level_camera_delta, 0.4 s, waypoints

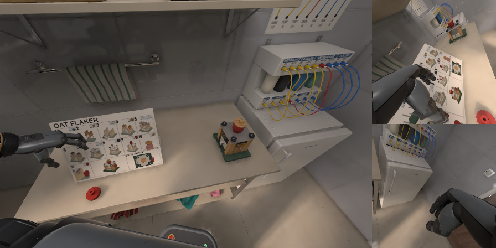R 610 388 -77, 0 100 2, 70 -2 71, 20, tips 17 28 124, 25 65 125, 6 65 125, -13 40 66. L -421 417 240, 2 100 9, -66 8 -75, 80, tips 17 2 124, 28 -95 125, 6 -95 124, -13 -40 66. Base. Camera 648, 0 73 68, 100 0 0

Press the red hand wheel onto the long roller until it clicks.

R500500500t500500500i500500500m500500500r500500500 L484578459492524503499t500500500i500500500m500500500r500500500 B500500500
